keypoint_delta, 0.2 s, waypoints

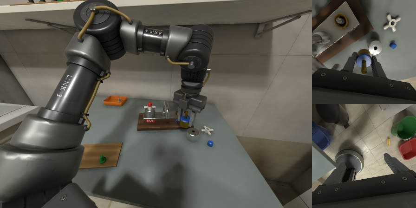R 502 250 17, 0 100 0, 86 0 -51, 110. L 123 275 346, 0 100 0, 73 0 -68, 41. Base. Head 31 29. Camera 368, 0 49 87, 100 0 0

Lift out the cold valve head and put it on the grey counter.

R500500500 L501523458484500505516500496 B500500500 E500500
